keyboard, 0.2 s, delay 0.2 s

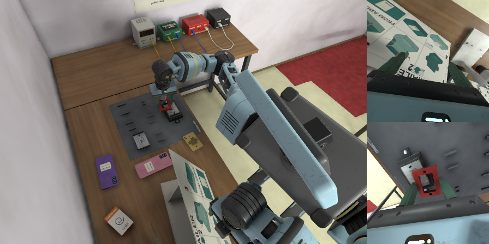R -72 916 797, 0 100 1, -96 1 -28, 55. L 134 717 170, 0 100 0, 59 0 -81, 110. Base. Camera 984, 2 80 60, 100 -2 0

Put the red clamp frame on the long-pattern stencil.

R> d5 f1 w4 q1 x6
